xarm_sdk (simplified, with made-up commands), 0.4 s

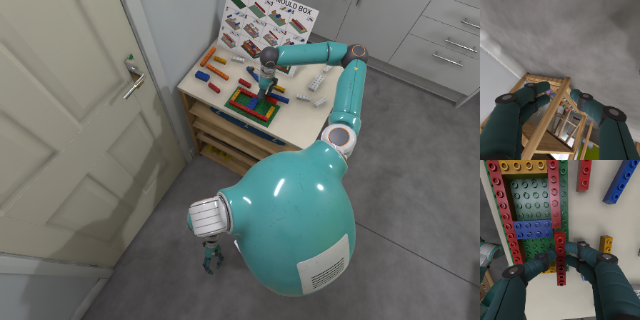R 494 -214 822, 3 -5 -100, 52 -85 5, 10, tips 0 -13 145, 12 14 146, -12 14 146. L 7 320 234, -68 31 -66, 1 -90 -43, 30, tips 0 24 146, 12 -23 147, -12 -23 147. Base. Camera -109 263 1828, 35 -21 -91, -48 -88 2
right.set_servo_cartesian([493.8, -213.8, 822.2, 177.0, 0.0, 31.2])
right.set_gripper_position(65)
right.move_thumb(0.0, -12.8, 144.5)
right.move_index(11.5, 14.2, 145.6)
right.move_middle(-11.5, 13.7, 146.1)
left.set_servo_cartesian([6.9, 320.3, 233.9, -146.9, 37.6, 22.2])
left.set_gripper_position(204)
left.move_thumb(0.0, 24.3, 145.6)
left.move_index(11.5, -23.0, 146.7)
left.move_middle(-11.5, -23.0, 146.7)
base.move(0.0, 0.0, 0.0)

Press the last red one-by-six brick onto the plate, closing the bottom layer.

right.set_servo_cartesian([492.6, -212.9, 816.9, 177.2, 0.4, 31.8])
right.set_gripper_position(0)
right.move_thumb(0.0, 8.1, 133.6)
right.move_index(11.5, -1.0, 139.3)
right.move_middle(-11.5, -3.7, 138.7)
left.set_servo_cartesian([6.8, 320.2, 233.9, -146.9, 37.6, 22.2])
left.set_gripper_position(202)
left.move_thumb(0.0, 24.3, 144.9)
left.move_index(11.5, -23.0, 146.2)
left.move_middle(-11.5, -23.0, 146.2)
